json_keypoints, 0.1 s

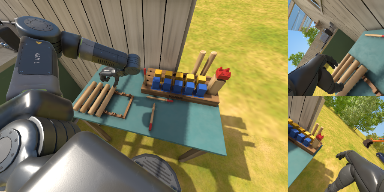R 417 -332 332, 17 5 -98, 95 25 17, 96, tips 15 -12 123, 23 106 124, 6 106 125, -10 40 67, -21 39 60. L 354 448 151, -28 29 -92, 5 -95 -31, 54, tips 15 -12 124, 23 -81 126, 6 -81 126, -10 -41 66, -21 -39 59. Base. Head 31 50. Camera 89 39 601, 50 33 -80, 51 -86 -3
{"right": {"points": [397.2, -337.3, 450.1, 362.1, -346.0, 321.8, 472.6, -317.1, 342.0], "thumb": [15.1, -12.3, 123.0], "index": [23.2, 105.6, 124.3], "middle": [6.1, 106.3, 125.3], "ring": [-9.9, 39.6, 66.6], "little": [-21.4, 38.8, 59.9]}, "left": {"points": [387.7, 414.0, 261.1, 356.2, 413.2, 139.6, 352.7, 483.4, 162.5], "thumb": [14.7, -12.1, 124.5], "index": [23.4, -81.2, 125.6], "middle": [6.3, -81.0, 125.9], "ring": [-10.0, -40.5, 65.8], "little": [-21.2, -39.5, 59.4]}, "base": [0.0, 0.0, 0.000], "head": [0.534, 0.876]}

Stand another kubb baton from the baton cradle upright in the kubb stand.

{"right": {"points": [397.3, -337.4, 451.0, 362.3, -346.0, 322.7, 472.8, -317.2, 343.1], "thumb": [14.9, -12.0, 123.1], "index": [22.6, 105.6, 124.2], "middle": [5.4, 106.3, 125.3], "ring": [-10.3, 39.9, 66.6], "little": [-21.2, 38.8, 59.8]}, "left": {"points": [383.9, 422.0, 212.0, 351.7, 421.7, 90.6, 337.5, 489.5, 116.9], "thumb": [14.8, -12.1, 124.5], "index": [23.3, -81.4, 125.7], "ring": [-10.0, -40.5, 65.5], "little": [-21.7, -39.5, 58.9]}, "base": [0.1, 0.0, 0.000]}
